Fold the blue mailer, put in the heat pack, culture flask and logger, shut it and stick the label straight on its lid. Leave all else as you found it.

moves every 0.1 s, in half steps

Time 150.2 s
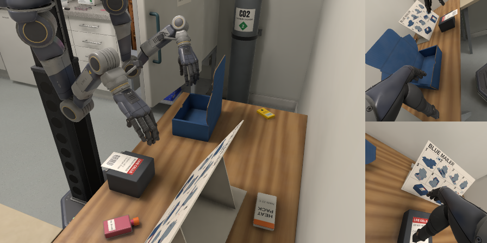C534 R473631436501600500577499436096t515488623i521606624m504606625r488607622l472603603e408635481 L506641555501600500471500596095t515509624i521398626m504398626r487398622l472399604e443636573

R510502500 B540512538
B546513543
B547514545
B544513542
B536510534
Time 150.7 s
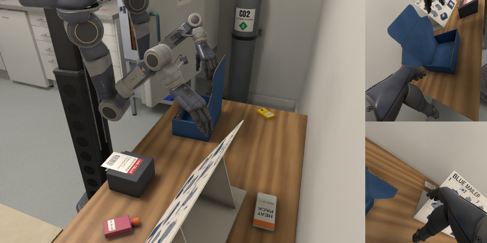C534 R515631448500600500586500450096t515488623i521606624m504606625r488607622l472603603e442635483 L528642571500600500456500590095t515509624i521398626m504398626r487398622l472399604e461636578

B524507523
B510503511
R490498498
hold
hold
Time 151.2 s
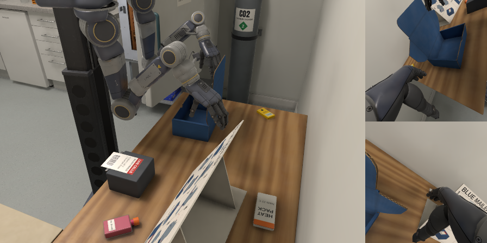C534 R523631453500600500589500453096t515488623i521606624m504606625r488607622l472603603e450635484 L531642576501600500452500588095t515509624i521398626m504398626r487398622l472399604e465636580

hold
hold
hold
hold
hold
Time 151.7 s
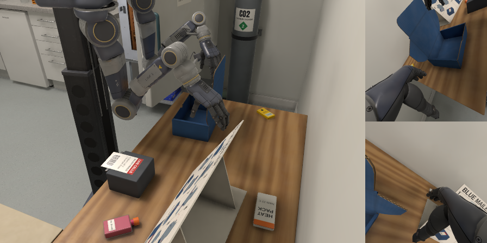C534 R524631453500600500588500453096t515488623i521606624m504606625r488607622l472603603e450635484 L532642576500600500452500588095t515509624i521398626m504398626r487398622l472399604e465636580

hold
hold
hold
hold
hold
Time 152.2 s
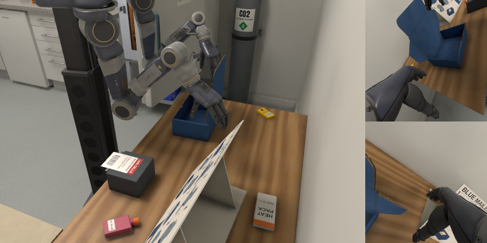C534 R524631453500600500588500453096t515488623i521606624m504606625r488607622l472603603e450635484 L532642576500600500452500588095t515509624i521398626m504398626r487398622l472399604e465636580

hold
hold
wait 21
R535502482498506502500
R574504462496510502500
R588504456496512502500
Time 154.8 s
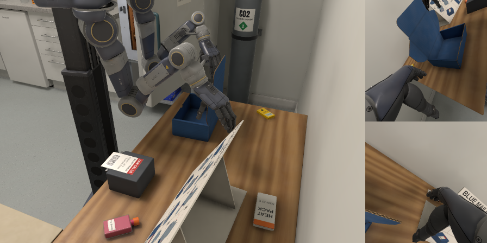C534 R532632449499600498587500450096t515488623i521606624m504606625r488607622l472603603e459633487 L531642576500600500452500588095t515509624i521398626m504398626r487398622l472399604e465636580

R588506454494512504500
R583512452492512504500
R577518448492512504500
R567532443488512507500
R557546439486512509500
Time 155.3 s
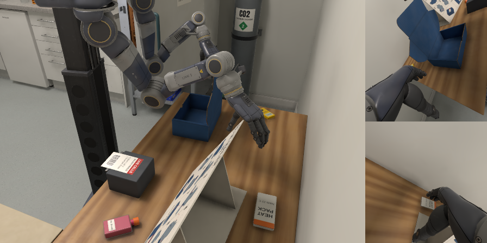C534 R554637435492599492580501440096t515488623i521606624m504606625r488607622l472603603e479624487 L532642576500600500452500588095t515509624i521398626m504398626r487398622l472399604e465636580

R547556436484512509500
R539562436481512511500
R535564436481512513500
R531560440483510511500
R518538463490506505500
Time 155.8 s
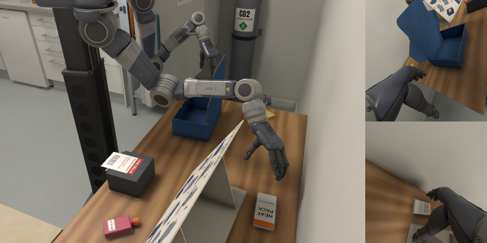C534 R565653417479595479573501432096t515488623i521606624m504606625r488607622l472603603e488619479 L532642576500600500452500588095t515509624i521398626m504398626r487398622l472399604e465636580

hold
hold
hold
hold
hold
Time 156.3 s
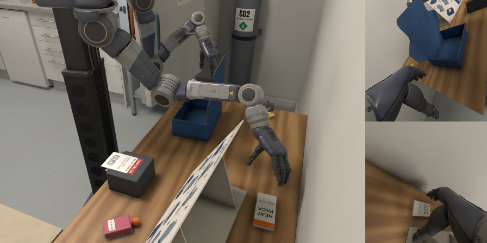C534 R566655415478595477572500431096t515488623i521606624m504606625r488607622l472603603e488618479 L531642576500600500452500588095t515509624i521398626m504398626r487398622l472399604e465636580

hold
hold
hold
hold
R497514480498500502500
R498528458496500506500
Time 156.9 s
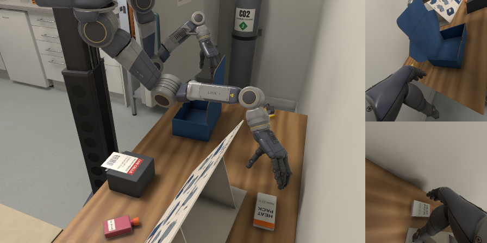C534 R566657412477594476572500431096t515488623i521606624m504606625r488607622l472603603e488618478 L532642576500600500452500588095t515509624i521398626m504398626r487398622l472399604e465636580

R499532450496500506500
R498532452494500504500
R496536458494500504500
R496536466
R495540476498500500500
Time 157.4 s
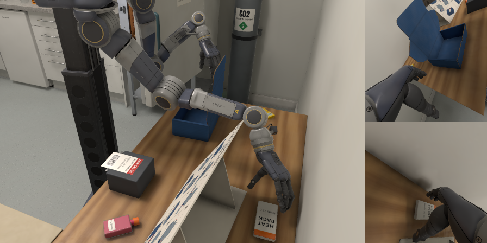C534 R566667401473592472572500431096t515488623i521606624m504606625r488607622l472603603e491616470 L532642576500600500452500588095t515509624i521398626m504398626r487398622l472399604e465636580

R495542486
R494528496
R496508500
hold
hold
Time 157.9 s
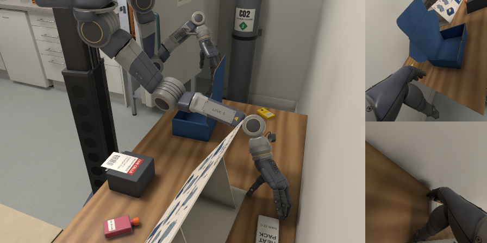C534 R565672399473592472572500431096t515488623i521606624m504606625r488607622l472603603e490616468 L532642576500600500452500588095t515509624i521398626m504398626r487398622l472399604e465636580

hold
hold
R500496500
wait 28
R496478502500510498500
R492462502502522494500e513488511
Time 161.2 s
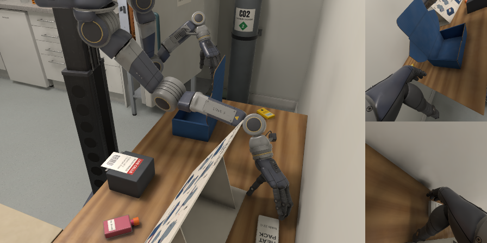C534 R565670399473592473570499429096t515488623i521606624m504606625r488607622l472603603e491616468 L532642575500600500452500588095t515509624i521398626m504398626r487398622l472399604e465636580

R490468499502528492500
R488484497502532492500
R488492495503532490500
R488496493503532490500
R486496493503534490500
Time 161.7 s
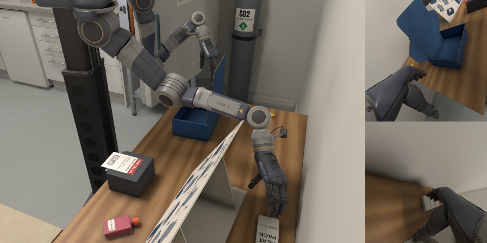C534 R563666399475595483546496411096t515488623i521606624m504606625r488607622l472603603e494613469 L532642576500600500452500588095t515509624i521398626m504398626r487398622l472399604e465636580

R486496495505534490500
R486500495505532490500
R486504495502530492500
R488516495502524494500
R492526498500516496500
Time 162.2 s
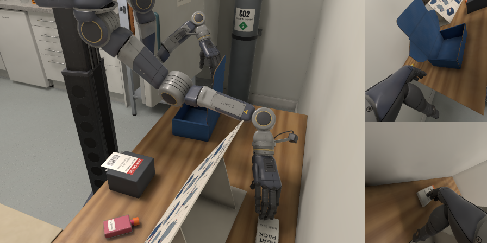C534 R560668398479598493518497402096t515488623i521606624m504606625r488607622l472603603e496610466 L532642576500600500452500588095t515509624i521398626m504398626r487398622l472399604e465636580

R496518500
hold
hold
hold
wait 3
R498500500
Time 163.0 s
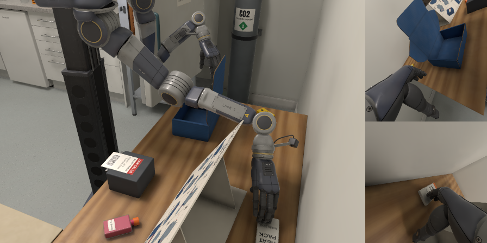C534 R560670397480598493515496401096t515488623i521606624m504606625r488607622l472603603e496609465 L532642575500600500452500588095t515509624i521398626m504398626r487398622l472399604e465636580

R498502500
R498504500
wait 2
R498502502502500500500
hold
Ri501500500m501500500
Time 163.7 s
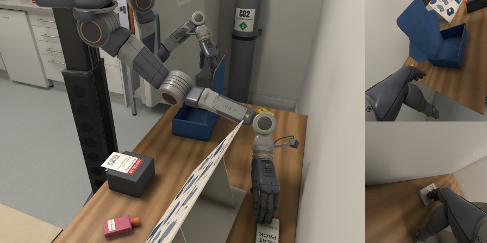C534 R560671397480598493515496401096t515488623i521606624m503607625r488607622l472603603e497609464 L532642576500600500452500588095t515509624i521398626m504398626r487398622l472399604e465636580

R498500506504500498500
R503498518512500499500i501499500
R510494535518498499500
R515490551524498499500
R519488559530498500500m501497501
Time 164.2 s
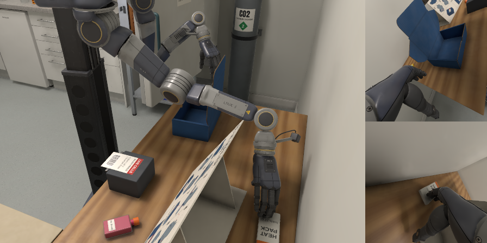C534 R562669404481598504515507401096t515488623i521606624m504609625r488607622l472603603e498607466 L532642576500600500452500588095t515509624i521398626m504398626r487398622l472399604e465636580

R521488561532498500500i500498500
R519490561530498500500i500498501m501496501
R519492561530498500500i500500501
R519492563530498500500i500501500m501495501
R519494563530496500500
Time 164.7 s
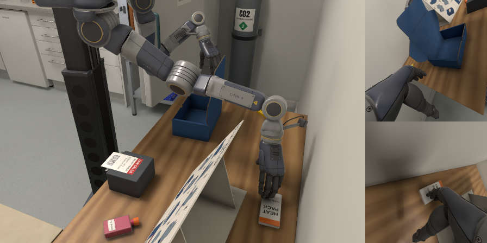C534 R568665421481594529517532407096t515488623i521605624m504607625r488607622l472603603e503601467 L532642576500600500452500588095t515509624i521398626m504398626r487398622l472399604e465636580

R519494563530496498500
R519494565530496498500m502498501
R515496555524496499500m501499501
R506500532514498501500
R499502512m500501501
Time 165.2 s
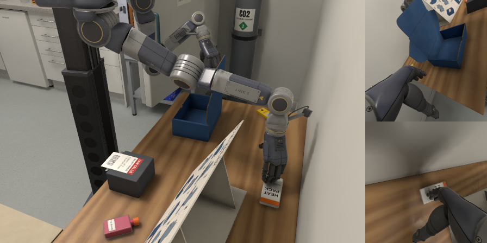C534 R573663435481587546520549415096t515488623i521606624m505604626r488607622l472603603e506596467 L532642576500600500452500588095t515509624i521398626m504398626r487398622l472399604e465636580

hold
Rm500502500
Rm500503500
Rm500504499
hold
Rm500505499
hold
R496500500502496498500t500509502i500492503m499498500r500496500l500496502
R494488494494486496500i500491502m499496500r500495500e501508520
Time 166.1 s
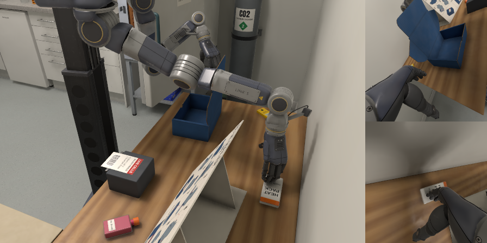C534 R573663435481587545523549416096t515492624i521603625m504604626r488605622l473600605e506596468 L532642576500600500452500588095t515509624i521398626m504398626r487398622l472399604e465636580

R495476486486472493500i500492501r500495500l500496502
R497482478480462491500t500503500m500496499r500495500
R499494474474456491500t500499500i500501500m500501500r500495500l499501500
R502502470472454491500t500507501i500498501m500498500
R502506470473454489500t500501500i500499500m500497500
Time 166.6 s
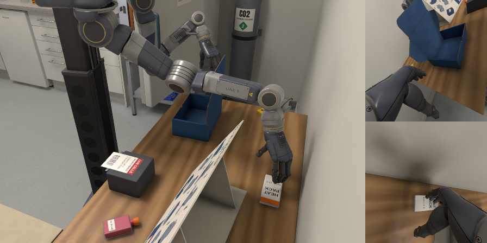C534 R573661427476596516558527423084t515499625i521596626m504600625r488597622l472597606e501604475 L532642576500600500452500588095t515509624i521398626m504398626r487398622l472399604e465636580

R500506470475454489500
R499504472475454489500t500497499i500501499
R499504474475458489500
R497508476476462491500
R497514478480466491500
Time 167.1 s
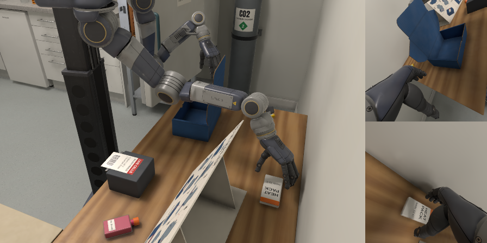C534 R574663419485598485586505450085t515497624i521597625m504597625r488597622l472598606e492615477 L532642576500600500452500588095t515509624i521398626m504398626r487398622l472399604e465636580

R497524482484472493500
R499540490490484495500
R498548496
R498532498
R498510500500500500500
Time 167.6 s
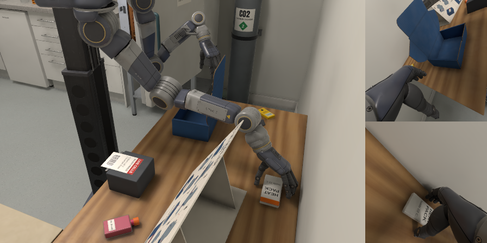C534 R574672416490597478591500459085t515497624i521597625m504597625r488597622l472598606e487619476 L532642575500600500452500588095t515509624i521398626m504398626r487398622l472399604e465636580

hold
hold
Rt500506500i500494500m500495500r500495500l500497501
hold
Ri500494500m500495500r500495500l500498501
Rt500505500i500494500m500495500r500495500l500495502
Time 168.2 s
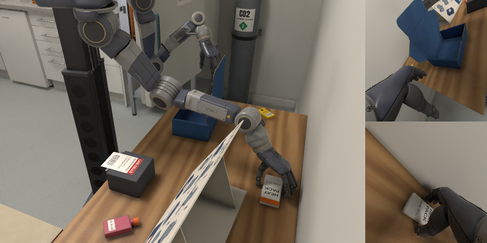C534 R574672416490597478591500459074t515503624i521591625m504592625r488593622l472595607e487619476 L532642576500600500452500588095t515509624i521398626m504398626r487398622l472399604e465636580

Rt500505500i500494500m500495500r500495500l500488502
Rt500505500i500494500m500495500r500495500l500497501
Rt500505500i500494500m500495500r500495500l500494501
Rt500505500i500494500m500495500r500495500l500494500
Rt500505500i500495500m500495500r500495500l500494500
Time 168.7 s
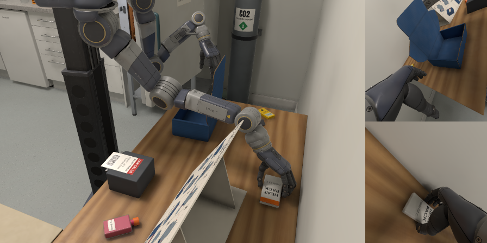C534 R574672416490597478591500459058t515510624i521582625m504584625r488585622l472584609e487619476 L532642576500600500452500588095t515509624i521398626m504398626r487398622l472399604e465636580

Rt500505500i500495500m500495500r500495500l500496500
Rt500499500i500501500m500495500r500495500l500495500
Rt500501500i500499500m501500500r500494500l500496500
Rt500507500i500497500m500499500
Rt501514499i500494499
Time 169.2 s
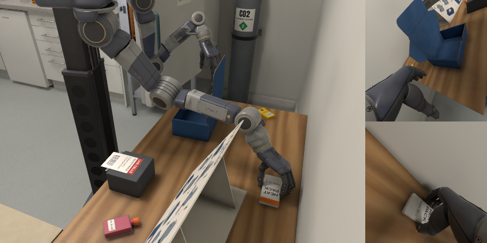C534 R574672416490597478591500459056t515510624i521580625m504581625r488577622l473578609e487619476 L532642576500600500452500588095t515509624i521398626m504398626r487398622l472399604e465636580

Rt501516498i500492499m500497499
Rm500496499
Rt501515498i499490499m500494499r500498500l500498500
Ri499489499
Rt500514499
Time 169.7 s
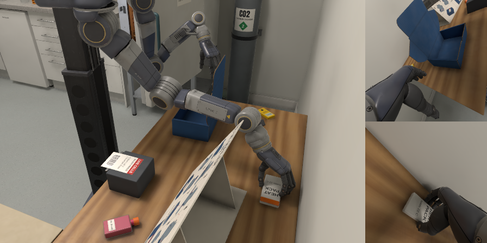C534 R574672416490597478591500459053t515513624i521580625m504581625r488575622l473576609e487619476 L532642576500600500452500588095t515509624i521398626m504398626r487398622l472399604e465636580

hold
hold
R493456518502500498500e501500520
R486416533504498498500e496500534
R478404547508498496500
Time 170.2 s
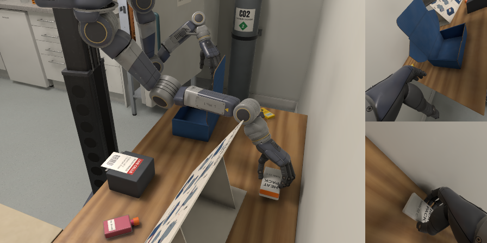C534 R573663420491597479591500459053t515512624i521580625m504581625r488574622l473576609e487619480 L532642575500600500452500588095t515509624i521398626m504398626r487398622l472399604e465636580

R471410557510498497500
R469414558512498497500
R467416558512498497500
R457418556516496495500
R445426551520492493500
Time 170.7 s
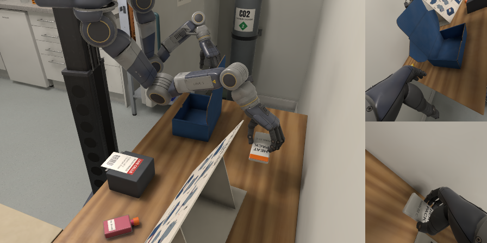C534 R564640436496599490592500461053t515512624i521580625m504581625r488574622l473576609e483621487 L532642576500600500452500588095t515509624i521398626m504398626r487398622l472399604e465636580

R430442540524486493500
R418458532528482493500e486510507
R413470524530480492500e486510501
R409478521530480492500e482512495
R401484517522480495500e472518493
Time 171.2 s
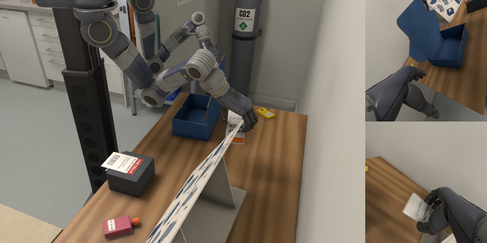C534 R543629445504599516597500476053t515512624i521580625m504581625r488574622l473576609e477625489 L532642576500600500452500588095t515509624i521398626m504398626r487398622l472399604e465636580

R395490515510482499500e460524490
R391500510496484502500e440532491
R393510511486486503500e416536490
R401518517482480503500e393538485
R411522525484472501500e371532469
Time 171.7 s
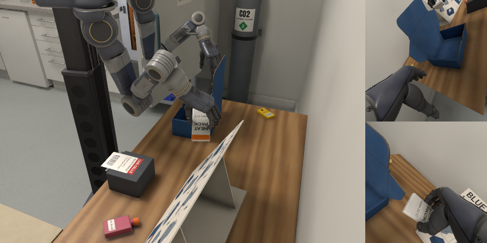C534 R515630449502599511600499492053t515512624i521580625m504581625r488574622l473576609e456634485 L532642576500600500452500588095t515509624i521398626m504398626r487398622l472399604e465636580

R430524532490468501500e370522455
R450524537494464502500t501516498i500491499
R462524544496462500500
R467524548498460500500
R475524559498458500500
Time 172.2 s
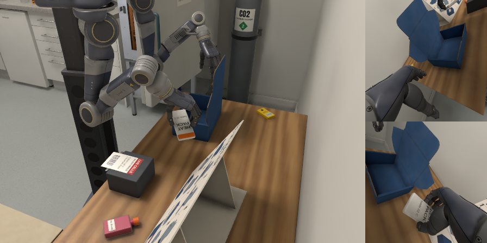C534 R501637459499600504596500527053t515512624i521580625m504581625r488574622l473576609e424635471 L532642575500600500452500588095t515509624i521398626m504398626r487398622l472399604e465636580

R484524571498454498500
R500520586496450496500
R513516599494448496500
R521514603494448496500
R527512603494450494500
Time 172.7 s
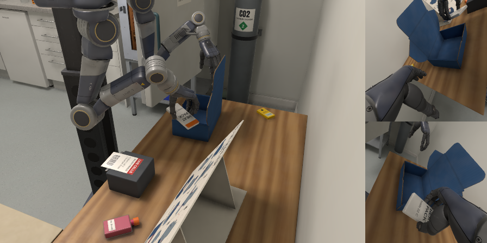C534 R502643484501600499573500569053t515512624i521580625m504581625r488574622l473576609e422634465 L532642575500600500452500588095t515509624i521398626m504398626r487398622l472399604e465636580

R533510600495456490500
R537506598493464488500
R543504596493468486500
R547504595493470482500
R547504593493472482500
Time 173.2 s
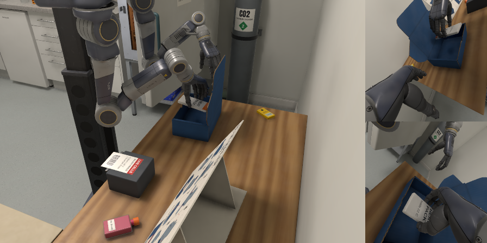C534 R515645511514599494543500590053t515512624i521580625m504581625r488574622l473576609e437636476 L532642576500600500452500588095t515509624i521398626m504398626r487398622l472399604e465636580

R544502584493476484500e539496554
R525500551495486490500
R505498516
R498498498502500498500
hold
